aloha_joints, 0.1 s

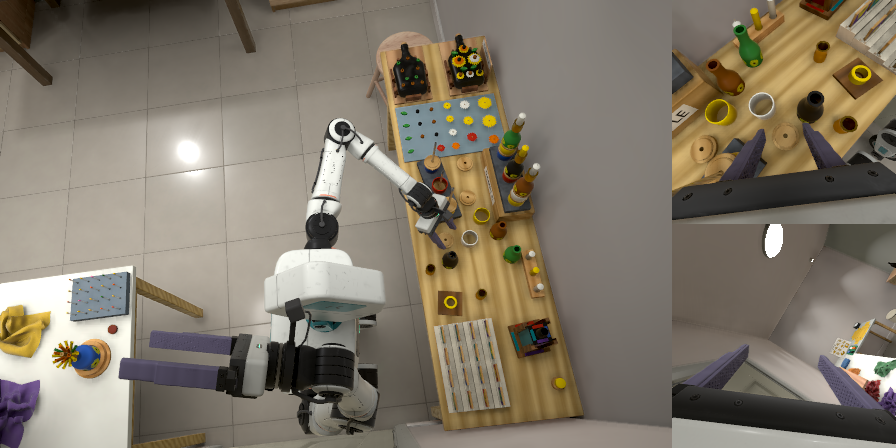R joints 156 -3 -15 31 10 69 -120, -105 -147 1023, -97 8 24, -20 36 -91, 128. L joints 83 84 -101 123 -106 49 12, 434 316 56, 39 -23 -89, -51 -86 0, 69. Torso joints 310. Base. Camera 224 -209 1694, -10 33 -94, 99 0 -10
[1.451, 1.474, -1.762, 2.150, -1.857, 0.855, 0.210, 0.54, 2.727, -0.057, -0.258, 0.534, 0.174, 1.210, -2.102, 1.00, 0.310, 0.000, 0.000, 0.000]

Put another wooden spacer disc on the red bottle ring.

[1.418, 1.465, -1.779, 2.127, -1.867, 0.808, 0.193, 0.54, 2.727, -0.057, -0.258, 0.533, 0.174, 1.210, -2.102, 1.00, 0.310, 0.000, 0.000, 0.000]
